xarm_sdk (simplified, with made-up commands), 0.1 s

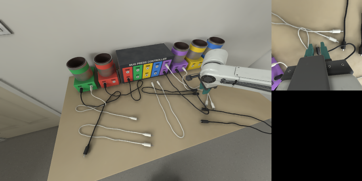R 722 -302 55, -9 -37 -92, -97 23 0, 27. Base. Head -14 54. Camera 513 177 496, 56 -14 -81, -25 -97 0
arm.set_servo_cartesian([721.6, -301.7, 54.8, -180.0, -22.5, -103.0])
arm.set_gripper_position(248)
base.move(0.0, 0.0, 0.0)
head.move(-14.4, 54.4)

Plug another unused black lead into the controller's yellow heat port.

arm.set_servo_cartesian([720.4, -314.9, 35.5, -179.9, -22.5, -103.5])
base.move(0.2, 0.1, 0.0)
head.move(-14.6, 54.4)
